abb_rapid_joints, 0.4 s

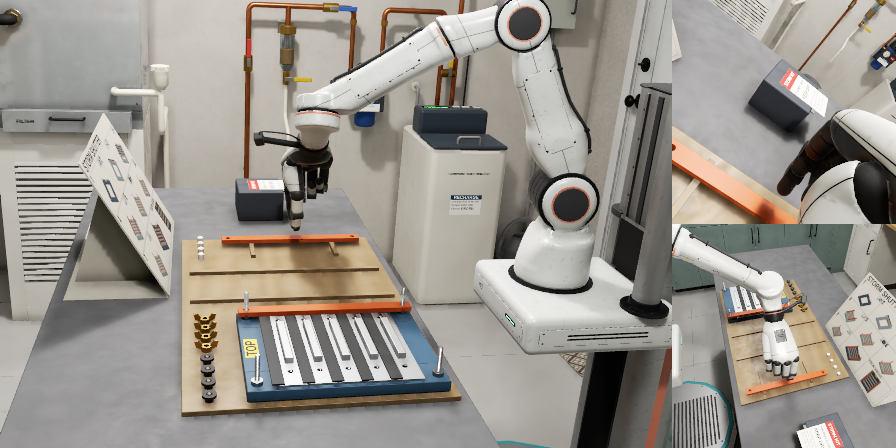R joints 11 15 108 -63 67 85, 567 -231 80, 0 1 -100, 0 -100 -1, 22, tips 22 36 177, 22 97 178, 9 62 105, -14 57 94, -30 55 84. Torso joints 475. Base. Camera 796 1361 645, -19 -92 -34, -98 18 5
MoveAbsJ [11.5,15.3,108.1,-62.5,67.4,85.1], vmax, fine, tool0;
g_MoveTo 21.7;
Set_thumb [21.7,36.2,176.7];
Set_index [21.5,96.5,178.4];
Set_middle [9.1,61.8,105.2];
Set_ring [-13.9,57.0,94.1];
Set_little [-30.1,55.4,84.4];
Set_torso [475.1];
Set_base [0.0,0.0,0.0];

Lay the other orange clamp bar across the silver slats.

MoveAbsJ [13.1,16.8,108.2,-63.8,64.9,86.9], vmax, fine, tool0;
g_MoveTo 21.3;
Set_thumb [21.7,36.4,176.6];
Set_index [21.2,95.7,178.2];
Set_middle [9.1,62.0,105.5];
Set_ring [-14.0,57.2,94.1];
Set_little [-29.7,55.3,84.5];
Set_base [-0.1,0.0,0.0];
